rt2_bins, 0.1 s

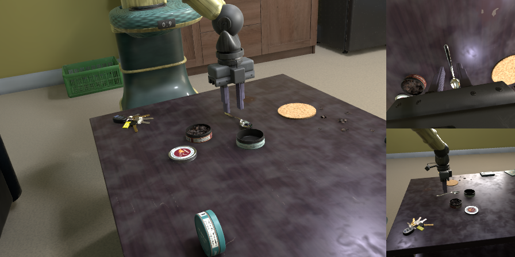R 588 124 38, 1 0 -100, -15 99 0, 30. Camera 1437 -159 419, -88 17 -44, 24 96 -11

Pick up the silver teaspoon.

0 128 128 122 128 128 128 186
